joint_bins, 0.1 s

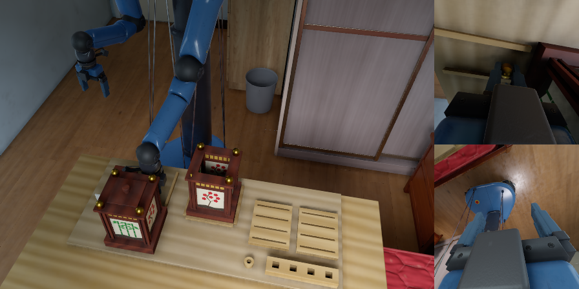R joints 2 -19 128 0 -109 -3, 311 -226 972, 0 0 -100, 0 -100 0, 94. L joints -4 29 39 0 -68 105, 567 181 803, 0 -1 -100, 98 20 0, 23. Torso joints 816. Base. Camera 1236 724 1940, -63 -28 -72, -40 92 0

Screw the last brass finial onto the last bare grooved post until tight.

128 128 128 128 128 128 255 128 122 151 128 111 128 1 128 128 128 128
